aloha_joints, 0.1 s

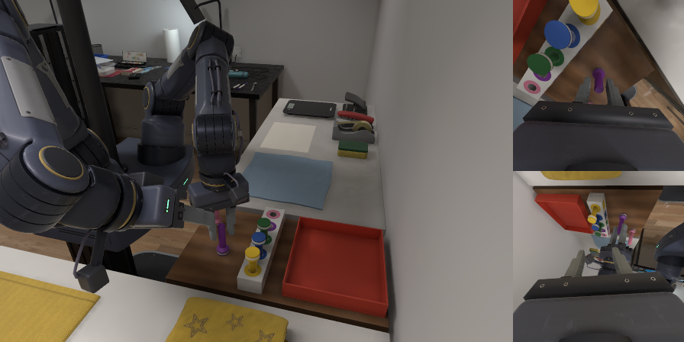R joints 24 12 -20 90 37 84 37, 417 -368 206, 33 69 -64, -94 14 -32, 51. L joints -41 66 21 64 -32 72 18, 405 -222 59, 0 -1 -100, -76 -65 0, 29. Torso joints 431. Base. Camera 623 -733 529, -23 83 -51, 97 26 -1
[-0.717, 1.160, 0.358, 1.109, -0.565, 1.253, 0.321, 0.26, 0.417, 0.208, -0.348, 1.579, 0.642, 1.464, 0.646, 0.46, 0.431, 0.000, 0.000, 0.000]

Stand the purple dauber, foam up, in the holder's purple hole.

[-0.718, 1.155, 0.357, 1.118, -0.568, 1.243, 0.326, 0.00, 0.417, 0.208, -0.348, 1.579, 0.642, 1.464, 0.647, 0.46, 0.431, 0.000, 0.000, 0.000]
